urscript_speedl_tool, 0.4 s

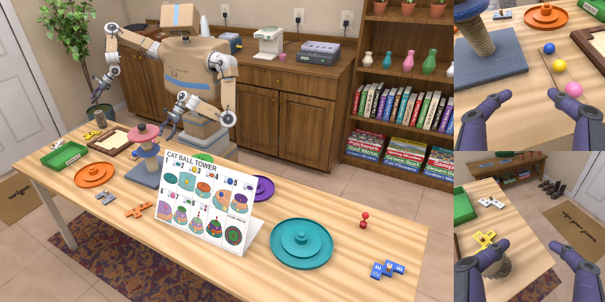R -907 828 1821, -70 65 -29, -38 0 92, 59, tips 0 -38 146, 0 38 146. L -416 914 1466, -54 67 -51, -68 1 73, 54, tips 0 36 146, 0 -35 147. Base. Camera 1754, -5 58 81, 100 8 0

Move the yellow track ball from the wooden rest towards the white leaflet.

speedl(in_tool([0.002, -0.009, -0.010, 0.00, 0.00, -0.01]), a=5) # right
rq_move(134) # right
set_thumb([0.000, 0.000, 0.000]) # right
set_index([0.000, 0.000, 0.000]) # right
speedl(in_tool([0.000, -0.007, -0.002, -0.01, 0.00, -0.01]), a=5) # left
rq_move(146) # left
set_thumb([0.000, 0.000, 0.000]) # left
set_index([0.000, 0.000, 0.000]) # left
set_base([0.092, -0.181, 0.168])
